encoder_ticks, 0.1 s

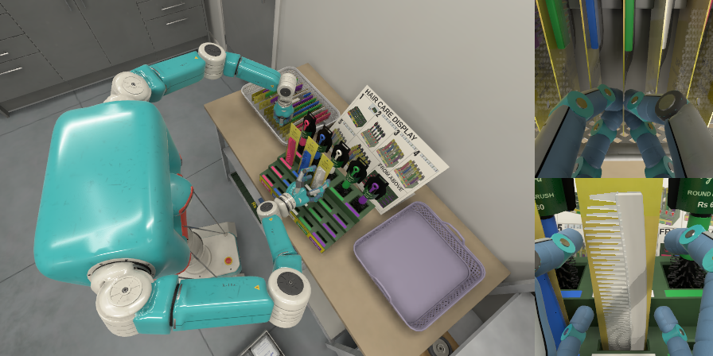R joints 78 29 -104 98 -27 -67 -101, 566 -1 190, 90 43 -4, 27 -64 -72, 78, tips 0 -46 123, 46 0 123, 0 46 123, -45 0 123. L joints 63 52 -71 65 -95 75 0, 550 373 53, 0 -1 -100, 91 -42 0, 0, tips 0 6 122, 6 0 122, 0 -6 123, -6 0 123. Torso joints 504. Base. Camera 276 -353 981, 14 44 -89, 97 -23 4
2933,2381,869,3169,1744,1286,896,78,0,-46,123,46,0,123,0,46,123,-45,0,123,2762,2641,1241,2785,964,2900,2042,0,0,6,122,6,0,122,0,-6,123,-6,0,123,504,0,0,2048

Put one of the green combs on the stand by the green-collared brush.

2926,2428,877,3265,1751,1251,895,83,0,-49,123,49,0,123,0,49,123,-49,0,123,2785,2669,1250,2823,976,2932,2058,0,0,-13,109,-21,0,100,0,23,99,24,0,97,504,0,0,2048
